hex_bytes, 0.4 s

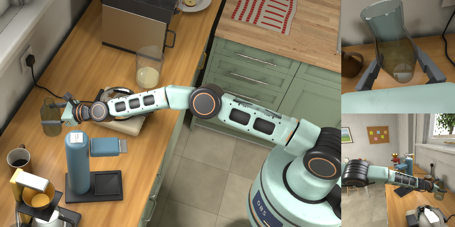R -283 1375 1027, -89 41 18, 19 0 98, 71. Camera 1469, 10 78 61, 99 -13 0

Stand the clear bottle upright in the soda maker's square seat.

8078077F28008008002F4
